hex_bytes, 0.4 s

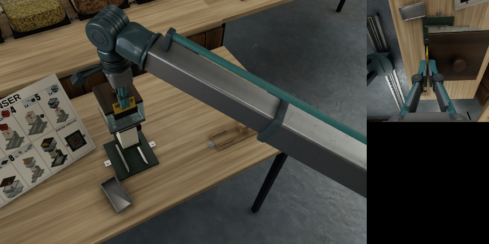R -149 624 544, 0 100 0, -47 0 88, 2. Base. Camera 1750, 1 79 61, 100 -1 0

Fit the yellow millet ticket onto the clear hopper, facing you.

800801804800800800DB4800800800
